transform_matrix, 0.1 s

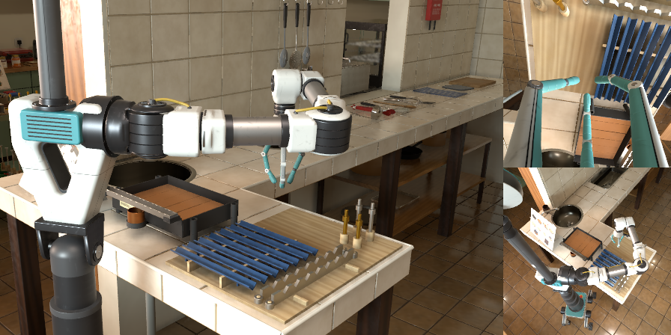R 465 -430 186, 2 -1 -100, -65 76 -1, 36, tips 0 -25 199, 21 12 200, -21 12 199. Base. Camera -1115 -669 743, 93 20 -31, 21 -98 2
matrix: -0.763 -0.646 0.016 0.465 -0.646 0.763 -0.006 -0.430 -0.008 -0.014 -1.000 0.186; gripper: 0.036; thumb: 0.000 -0.025 0.199; index: 0.021 0.012 0.200; middle: -0.021 0.012 0.199
base: 0.000 0.000 0.000

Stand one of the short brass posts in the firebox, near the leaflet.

matrix: -0.799 -0.602 0.014 0.468 -0.602 0.799 -0.005 -0.497 -0.008 -0.012 -1.000 0.186; index: 0.021 0.012 0.199
